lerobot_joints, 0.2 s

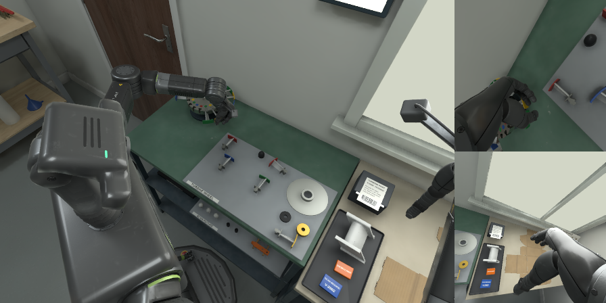R joints 120 45 -71 79 -98 102 -148, 502 -286 541, 0 0 -100, 100 0 0, 96, tips 15 -12 123, 21 106 124, 4 106 125, -13 107 122, -28 104 102. L joints 74 66 -82 102 60 -81 46, 448 399 117, -34 15 -93, -92 -23 30, 16, tips 15 -31 124, 24 -62 125, 7 -62 125, -10 -40 66, -21 -39 59. Torso joints 342. Base. Camera 101 -289 943, 29 52 -80, 87 -50 -1
{"right_j1.pos": 120.1, "right_j2.pos": 45.0, "right_j3.pos": -70.8, "right_j4.pos": 78.6, "right_j5.pos": -98.2, "right_j6.pos": 102.3, "right_j7.pos": -148.2, "right_grip.pos": 100, "right_thumb_x.pos": 14.9, "right_thumb_y.pos": -12.0, "right_thumb_z.pos": 123.1, "right_index_x.pos": 21.1, "right_index_y.pos": 105.6, "right_index_z.pos": 124.2, "right_middle_x.pos": 3.9, "right_middle_y.pos": 106.3, "right_middle_z.pos": 125.3, "right_ring_x.pos": -12.5, "right_ring_y.pos": 106.7, "right_ring_z.pos": 121.6, "right_little_x.pos": -28.2, "right_little_y.pos": 104.4, "right_little_z.pos": 102.2, "left_j1.pos": 74.2, "left_j2.pos": 66.4, "left_j3.pos": -81.7, "left_j4.pos": 101.7, "left_j5.pos": 59.7, "left_j6.pos": -80.5, "left_j7.pos": 45.8, "left_grip.pos": 16, "left_thumb_x.pos": 14.8, "left_thumb_y.pos": -31.3, "left_thumb_z.pos": 124.2, "left_index_x.pos": 24.1, "left_index_y.pos": -62.0, "left_index_z.pos": 125.3, "left_middle_x.pos": 6.9, "left_middle_y.pos": -62.4, "left_middle_z.pos": 124.9, "left_ring_x.pos": -9.7, "left_ring_y.pos": -40.3, "left_ring_z.pos": 65.9, "left_little_x.pos": -21.1, "left_little_y.pos": -38.9, "left_little_z.pos": 59.5, "t1.pos": 342.4, "forward.pos": 0.0, "left.pos": 0.0, "turn_left.pos": 0.0}

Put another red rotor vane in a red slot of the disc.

{"right_j1.pos": 120.4, "right_j2.pos": 44.7, "right_j3.pos": -70.7, "right_j4.pos": 78.1, "right_j5.pos": -98.2, "right_j6.pos": 102.5, "right_j7.pos": -148.4, "right_grip.pos": 100, "right_thumb_x.pos": 14.9, "right_thumb_y.pos": -12.0, "right_thumb_z.pos": 123.1, "right_index_x.pos": 21.1, "right_index_y.pos": 105.6, "right_index_z.pos": 124.3, "right_middle_x.pos": 3.9, "right_middle_y.pos": 106.3, "right_middle_z.pos": 125.3, "right_ring_x.pos": -12.6, "right_ring_y.pos": 106.7, "right_ring_z.pos": 121.6, "right_little_x.pos": -28.2, "right_little_y.pos": 104.3, "right_little_z.pos": 102.2, "left_j1.pos": 75.5, "left_j2.pos": 68.6, "left_j3.pos": -83.4, "left_j4.pos": 104.6, "left_j5.pos": 63.0, "left_j6.pos": -71.3, "left_j7.pos": 26.0, "left_grip.pos": 17, "left_thumb_x.pos": 14.8, "left_thumb_y.pos": -31.1, "left_thumb_z.pos": 124.3, "left_index_x.pos": 24.1, "left_index_y.pos": -62.0, "left_index_z.pos": 125.3, "left_middle_x.pos": 6.9, "left_middle_y.pos": -62.4, "left_middle_z.pos": 124.9, "left_ring_x.pos": -9.8, "left_ring_y.pos": -40.5, "left_ring_z.pos": 66.0, "left_little_x.pos": -20.8, "left_little_y.pos": -38.8, "left_little_z.pos": 59.5, "t1.pos": 339.6, "forward.pos": 0.0, "left.pos": 0.0, "turn_left.pos": 0.0}
